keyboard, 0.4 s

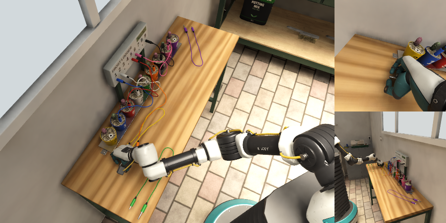R -208 1068 360, -21 95 -22, -73 0 68, 9, tips 17 29 107, 19 62 108, 7 44 66, -10 42 57, -22 42 52. Base. Camera 1064, -1 86 51, 100 1 0

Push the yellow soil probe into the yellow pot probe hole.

> d7 r19 w12 k1 q2 j1 z2 thumb 0 3 -1 index 0 -1 0 middle -1 0 4 ring 0 -1 4 little 1 -1 5
